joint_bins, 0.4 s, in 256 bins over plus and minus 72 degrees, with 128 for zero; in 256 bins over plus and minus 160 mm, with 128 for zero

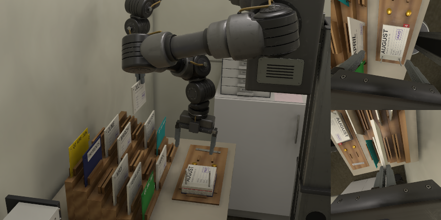R joints 100 26 -114 94 -69 11 -110, 542 -211 309, -5 3 -100, 100 -3 -5, 5. L joints 78 -8 -120 118 -71 -29 120, 291 11 162, 8 -5 -100, -99 9 -8, 110. Torso joints 932. Base. Camera 101 1290 830, 21 -90 -38, -98 -22 0

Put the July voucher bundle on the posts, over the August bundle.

122 124 135 120 126 145 145 0 139 135 130 142 127 113 115 255 128 128 128 128
